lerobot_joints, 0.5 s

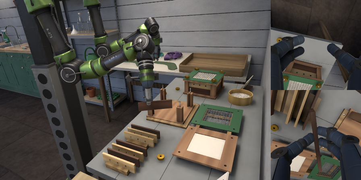R joints -9 6 106 -35 -104 -111, 499 -202 178, -4 9 -100, -31 95 10, 1, tips 0 -10 144, 12 9 146, -12 9 146. L joints 19 -4 121 -37 -97 -124, 405 398 204, 0 0 -100, 8 100 0, 41, tips 0 30 145, 12 -29 146, -12 -29 146. Torso joints 788. Base. Camera 715 -913 565, -32 86 -40, 95 31 -10
{"right_j1.pos": -9.3, "right_j2.pos": 6.3, "right_j3.pos": 106.1, "right_j4.pos": -35.3, "right_j5.pos": -104.0, "right_j6.pos": -110.6, "right_grip.pos": 1, "right_thumb_x.pos": 0.0, "right_thumb_y.pos": -9.6, "right_thumb_z.pos": 143.7, "right_index_x.pos": 11.5, "right_index_y.pos": 8.6, "right_index_z.pos": 146.2, "right_middle_x.pos": -11.5, "right_middle_y.pos": 9.1, "right_middle_z.pos": 145.8, "left_j1.pos": 18.6, "left_j2.pos": -3.7, "left_j3.pos": 121.1, "left_j4.pos": -36.6, "left_j5.pos": -97.4, "left_j6.pos": -124.5, "left_grip.pos": 33, "left_thumb_x.pos": 0.0, "left_thumb_y.pos": 29.7, "left_thumb_z.pos": 145.3, "left_index_x.pos": 11.5, "left_index_y.pos": -28.5, "left_index_z.pos": 146.4, "left_middle_x.pos": -11.5, "left_middle_y.pos": -28.6, "left_middle_z.pos": 146.3, "t1.pos": 788.4, "forward.pos": 0.0, "left.pos": 0.0, "turn_left.pos": 0.0}

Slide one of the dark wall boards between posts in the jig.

{"right_j1.pos": -19.1, "right_j2.pos": 20.0, "right_j3.pos": 91.5, "right_j4.pos": -25.1, "right_j5.pos": -89.2, "right_j6.pos": -134.3, "right_grip.pos": 0, "right_thumb_x.pos": 0.0, "right_thumb_y.pos": 17.8, "right_thumb_z.pos": 126.2, "right_index_x.pos": 11.5, "right_index_y.pos": -15.4, "right_index_z.pos": 133.2, "right_middle_x.pos": -11.5, "right_middle_y.pos": -12.8, "right_middle_z.pos": 134.4, "left_j1.pos": 18.7, "left_j2.pos": -3.7, "left_j3.pos": 121.2, "left_j4.pos": -36.5, "left_j5.pos": -97.4, "left_j6.pos": -124.5, "left_grip.pos": 33, "left_thumb_x.pos": 0.0, "left_thumb_y.pos": 29.8, "left_thumb_z.pos": 145.3, "left_index_x.pos": 11.5, "left_index_y.pos": -28.6, "left_index_z.pos": 146.3, "left_middle_x.pos": -11.5, "left_middle_y.pos": -28.8, "left_middle_z.pos": 146.2, "t1.pos": 788.4, "forward.pos": -0.1, "left.pos": 0.0, "turn_left.pos": 0.0}
